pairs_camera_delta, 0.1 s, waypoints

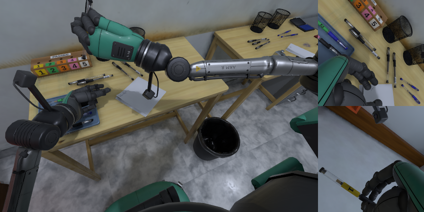R -158 -182 327, -59 -73 34, -72 29 -63, 6, tips 16 35 124, 24 57 125, 7 56 125, -10 41 62, -21 40 56. L -178 -52 461, 69 -37 62, 71 20 -68, 24, tips 15 -27 125, 24 -66 126, 6 -66 125, -10 -40 66, -22 -39 60. Base. Head -24 46. Camera 1228, 8 -56 -83

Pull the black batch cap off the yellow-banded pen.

R: position x=-7 y=-7 z=+2 rotation rx=-22.4 ry=-10.6 rz=+5.8 grip=-6 thumb thumb_x=-1 thumb_y=+4 thumb_z=-2 index index_x=+0 index_y=-1 index_z=+0 middle middle_x=+0 middle_y=-1 middle_z=-1 ring ring_x=+0 ring_y=+0 ring_z=+0 little little_x=+0 little_y=+0 little_z=+0 | L: position x=+0 y=+0 z=+0 grip=-1 thumb thumb_x=+0 thumb_y=+0 thumb_z=+0 index index_x=+0 index_y=+0 index_z=+0 middle middle_x=+0 middle_y=+1 middle_z=+0 ring ring_x=-1 ring_y=+0 ring_z=+0 little little_x=+1 little_y=+0 little_z=+0 | base forward=+0 left=+0 turn_left=+0.0 | head pan=+0.1 tilt=-0.1
